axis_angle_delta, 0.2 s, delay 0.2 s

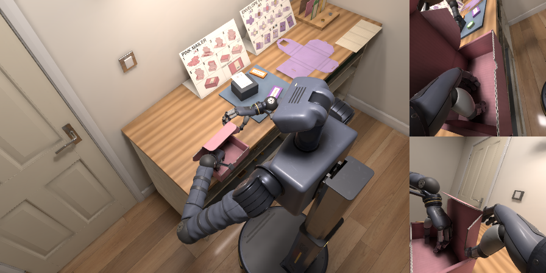R 470 -84 968, 15 73 -66, 53 51 68, 73, tips 16 1 125, 21 89 125, 4 91 125, -13 89 122, -27 89 109. L 420 59 837, 1 -1 -100, -49 87 -1, 37, tips 15 -25 123, 21 -78 125, 4 -76 125, -13 -77 122, -27 -79 109. Base. Camera -182 535 2184, 48 -33 -82, -68 -73 -11

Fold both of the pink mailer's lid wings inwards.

right position: 0.5 1.1 -0.1; rotation: 0.41 0.87 -0.26 8.7; gripper: 4.9; thumb: -0.1 1.1 0.0; index: 0.1 -0.8 0.0; middle: 0.0 -0.5 0.0; ring: 0.0 -0.8 0.0; little: 0.0 -0.6 0.0
left position: -0.3 0.4 -1.4; rotation: 0.63 0.76 0.15 0.7; gripper: 4.4; thumb: 0.0 0.6 0.1; index: 0.0 -0.1 0.0; middle: 0.0 0.0 0.0; ring: 0.0 0.0 0.0; little: 0.0 0.0 0.0
base: 0.0 0.0 0.0
